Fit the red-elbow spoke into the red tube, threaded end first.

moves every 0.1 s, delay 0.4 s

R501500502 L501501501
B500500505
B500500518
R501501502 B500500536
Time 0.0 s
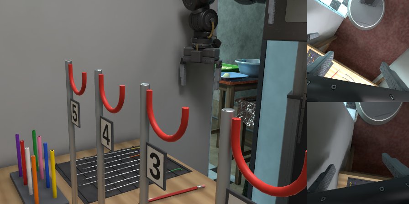C514 R541554515499600500585501447110e563449472 L600501481500600500585500447110e641415439

R502501501 B500500552
L504500500 B500500562
B500500568
B500500567
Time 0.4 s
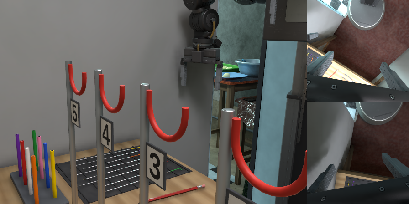C514 R542554511500600500587500450110e565449470 L602501480500600500586500449110e643415439

R500501502 B500500560
L499501503 B500500549
B500500534
R497502501 B500500517
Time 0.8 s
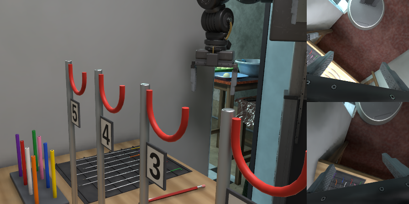C514 R550554491500600500594501467110e579449456 L615501471500600500594500466110e661415439

hold
R498501503
L498500503
R500500503
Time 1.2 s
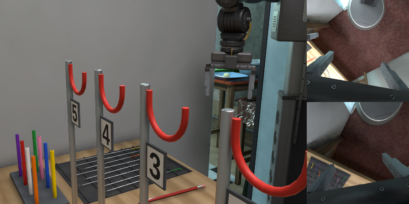C514 R558554478499600500598501479110e593449446 L624501467500600500598500479110e677415441

L501501502
hold
hold
hold
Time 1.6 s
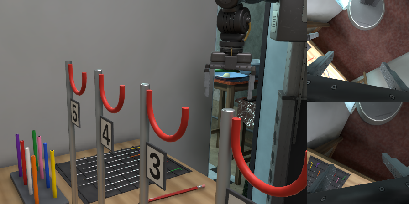C514 R557554478500600500598500479110e594449445 L624501467500600500598500479110e677415441

R497501501499490501497 L500501502
R493501498499479502500
R489501496499467503500
R486501494499458504494
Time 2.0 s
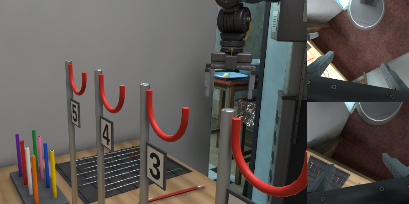C514 R557554478500600500598501479110e594449445 L624501467500600500598500479110e677415441

R484502493500454505500e500498501
R483502493500453505497
R484502493501452506500
R484503494501451506497
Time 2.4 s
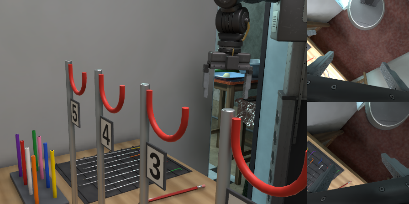C514 R554554476497600498599503514101e593449445 L624501467500600500598500479110e677415441

R484504493502452507500
R484504493503453507497e500504499
R484504493503453508500e500503499
R484504493503453508497
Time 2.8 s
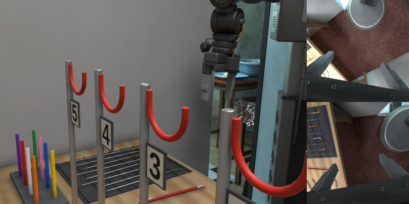C514 R547555472491600495568509573095e590448446 L624501467500600500598500479110e677415441

R484505494505452508500
R484505493505452509497
R484506493506453509500
R484506493506453510497e501510498
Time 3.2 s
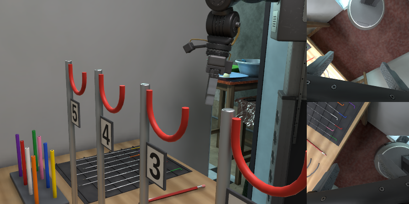C514 R541556469486599491506510599089e588449445 L624501467500600500598500479110e677415441

R484506493507454510500e502509498
R484507494508454510497e502511498
R484508494509454511500e503515498
R484508493509454511497e503515498
